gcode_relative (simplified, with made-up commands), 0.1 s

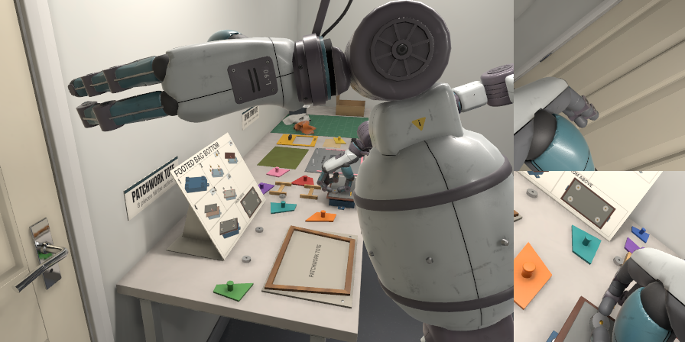R 687 -574 48, -1 0 -100, 100 7 -1, 8, tips 24 38 133, 27 76 135, 9 56 79. L 839 366 588, 89 -45 -9, -43 -88 19, 119, tips 21 14 152, 30 -130 154, 6 -130 154. Base. Camera 608 736 636, 26 -89 -36, -96 -28 -1

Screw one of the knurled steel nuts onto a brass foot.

T1 G91 G1 X0.0 Y0.0 Z0.0 A-0.3 B-0.2 C-4.9 S0.0
